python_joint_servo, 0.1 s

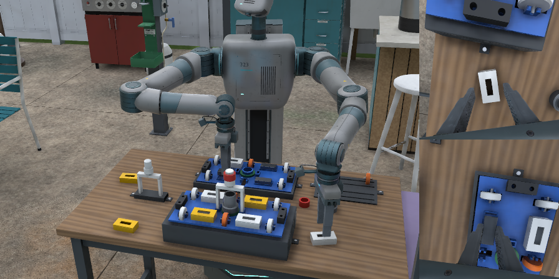R joints 88 33 -93 123 -94 87 10, 485 -114 68, 0 0 -100, -98 18 0, 25. L joints 89 16 -98 40 96 -84 -57, 815 216 58, 0 0 -100, -99 -15 0, 59. Torso joints 649. Base. Camera 2129 25 994, -89 -11 -44, -10 99 -4
right.servo_j([1.534, 0.584, -1.631, 2.148, -1.648, 1.524, 0.181])
right.gripper.move(0.025)
left.servo_j([1.553, 0.277, -1.706, 0.706, 1.667, -1.460, -1.000])
left.gripper.move(0.059)
torso.move(0.649)
base.move(0.000, 0.000, 0.000)

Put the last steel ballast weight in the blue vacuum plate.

right.servo_j([1.522, 0.583, -1.651, 2.143, -1.672, 1.507, 0.179])
right.gripper.move(0.000)
left.servo_j([1.529, 0.274, -1.706, 0.695, 1.659, -1.440, -1.015])
torso.move(0.650)
